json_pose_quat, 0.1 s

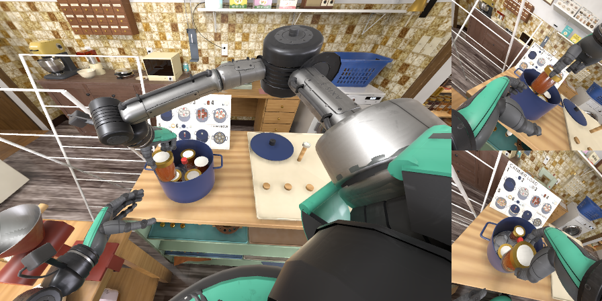R 461 -46 265, 5 5 -100, 73 -68 0, 61, tips 17 10 125, 23 86 125, 6 86 125, -10 43 56, -22 41 51. L 368 42 192, 11 -93 -35, -99 -12 0, 91, tips 15 6 124, 21 -100 125, 4 -100 125, -13 -100 121, -27 -96 106. Base. Head -32 42. Camera 77 -45 598, 62 -39 -68, -52 -85 1
{"right": {"position": [0.461, -0.046, 0.265], "rotation": [0.015, -0.917, -0.397, -0.033], "gripper": 0.061, "thumb": [0.017, 0.010, 0.125], "index": [0.023, 0.086, 0.125], "middle": [0.006, 0.086, 0.125], "ring": [-0.010, 0.043, 0.056], "little": [-0.022, 0.041, 0.051]}, "left": {"position": [0.368, 0.042, 0.192], "rotation": [0.380, 0.615, -0.543, 0.428], "gripper": 0.091, "thumb": [0.015, 0.006, 0.124], "index": [0.021, -0.100, 0.125], "middle": [0.004, -0.100, 0.125], "ring": [-0.013, -0.100, 0.121], "little": [-0.027, -0.096, 0.106]}, "base": [0.000, 0.000, 0.000], "head": [-0.550, 0.739]}

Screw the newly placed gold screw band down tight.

{"right": {"position": [0.529, -0.061, 0.269], "rotation": [0.017, -0.915, -0.401, -0.038], "gripper": 0.046, "thumb": [0.018, 0.044, 0.118], "index": [0.021, 0.068, 0.124], "middle": [0.007, 0.071, 0.122], "ring": [-0.011, 0.042, 0.056]}, "left": {"position": [0.357, 0.052, 0.177], "rotation": [0.352, 0.637, -0.561, 0.393], "thumb": [0.015, 0.005, 0.124], "index": [0.021, -0.099, 0.125], "ring": [-0.013, -0.101, 0.121], "little": [-0.028, -0.100, 0.104]}}
